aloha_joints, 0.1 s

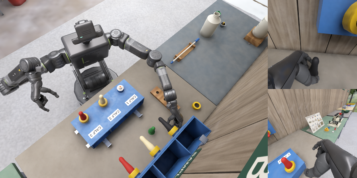R joints 123 75 -50 127 81 -107 108, 443 -325 272, 50 40 -77, 62 -78 0, 49, tips 15 3 124, 15 90 125, 7 43 74, -10 41 66, -21 39 60. L joints 103 32 -81 49 -109 42 -109, 839 259 42, 38 -54 -75, -82 -57 0, 30, tips 15 -15 125, 15 -78 126, 7 -44 74, -10 -40 66, -21 -39 60. Torso joints 114. Base. Camera 940 -136 1150, -38 25 -89, 48 88 4
[1.803, 0.564, -1.408, 0.862, -1.908, 0.741, -1.901, 0.32, 0.015, -0.015, 0.125, 0.015, -0.078, 0.126, 0.007, -0.044, 0.074, -0.010, -0.040, 0.066, -0.021, -0.039, 0.060, 2.155, 1.316, -0.866, 2.217, 1.420, -1.865, 1.887, 0.51, 0.015, 0.003, 0.124, 0.015, 0.090, 0.125, 0.007, 0.043, 0.074, -0.010, 0.041, 0.066, -0.021, 0.039, 0.060, 0.114, 0.000, 0.000, 0.000]

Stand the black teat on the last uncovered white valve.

[1.800, 0.565, -1.408, 0.861, -1.908, 0.738, -1.902, 0.23, 0.015, -0.021, 0.125, 0.015, -0.073, 0.125, 0.007, -0.044, 0.074, -0.010, -0.040, 0.065, -0.021, -0.039, 0.059, 2.155, 1.316, -0.866, 2.217, 1.420, -1.865, 1.887, 0.50, 0.015, 0.003, 0.124, 0.015, 0.090, 0.125, 0.007, 0.043, 0.074, -0.010, 0.041, 0.066, -0.021, 0.039, 0.060, 0.114, 0.000, 0.000, 0.000]
